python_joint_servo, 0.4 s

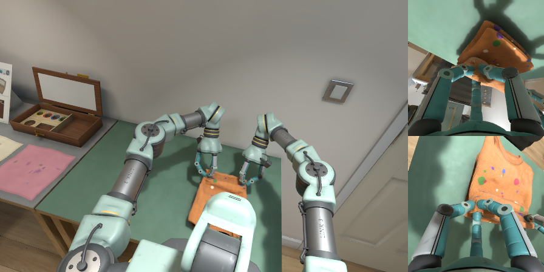R joints 98 6 -106 43 -100 132 84, 540 -62 125, -48 11 -87, 10 99 7, 6, tips 0 -11 145, 10 4 145, -8 7 145. L joints 97 12 -102 51 -103 132 -28, 530 87 124, -48 -11 -87, 83 -38 -41, 5, tips 0 13 144, 6 -5 142, -9 -4 143. Torso joints 262. Base. Camera -85 8 819, 76 14 -63, 25 -96 10
right.servo_j([1.708, 0.102, -1.854, 0.752, -1.743, 2.307, 1.459])
right.gripper.move(0.006)
right.move_thumb(0.000, -0.011, 0.145)
right.move_index(0.010, 0.004, 0.145)
right.move_middle(-0.008, 0.007, 0.145)
left.servo_j([1.691, 0.205, -1.772, 0.895, -1.803, 2.301, -0.489])
left.gripper.move(0.005)
left.move_thumb(0.000, 0.013, 0.144)
left.move_index(0.006, -0.005, 0.142)
left.move_middle(-0.009, -0.004, 0.143)
torso.move(0.262)
base.move(0.000, 0.000, 0.000)

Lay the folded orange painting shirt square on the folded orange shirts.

right.servo_j([1.691, 0.037, -1.904, 0.599, -1.756, 2.346, 1.342])
right.gripper.move(0.000)
right.move_thumb(0.000, -0.004, 0.142)
right.move_index(0.000, -0.001, 0.140)
right.move_middle(0.001, -0.001, 0.139)
left.servo_j([1.684, 0.151, -1.828, 0.764, -1.810, 2.340, -0.600])
left.gripper.move(0.001)
left.move_thumb(0.000, -0.003, 0.135)
left.move_index(-0.010, 0.006, 0.130)
left.move_middle(0.010, 0.006, 0.130)
